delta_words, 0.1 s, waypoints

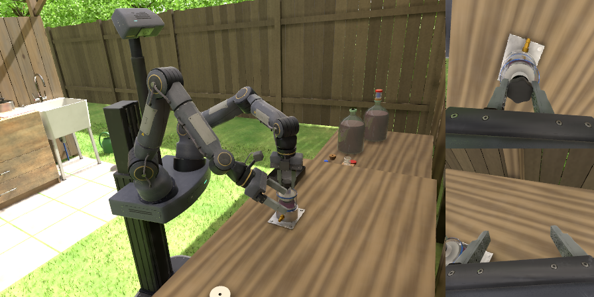R 143 516 817, 81 57 -14, -18 0 -98, 100. L 191 564 998, 0 100 0, 94 0 -34, 36. Base. Camera 1560, -3 37 93, 100 8 0

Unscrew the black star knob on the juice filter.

R near 1 L left 1 up 1 near 1 ccw 11 open 11 B500500500
